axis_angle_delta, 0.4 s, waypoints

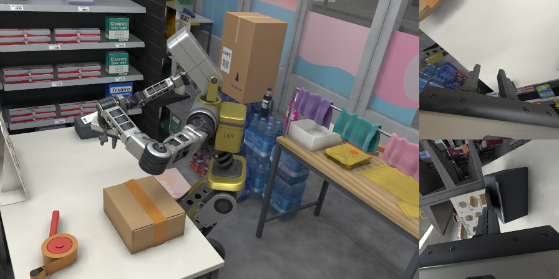R 593 -232 106, 75 60 -27, -21 -16 -96, 0. L 389 249 212, 12 -38 -92, 99 0 13, 36. Base. Camera -79 1512 956, 6 -89 -46, -99 -12 12

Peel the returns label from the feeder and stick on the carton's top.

right position: -0.1 0.0 1.0; rotation: 0.38 -0.92 0.07 0.6
left position: 0.0 0.0 0.0
base: 0.0 0.0 0.0
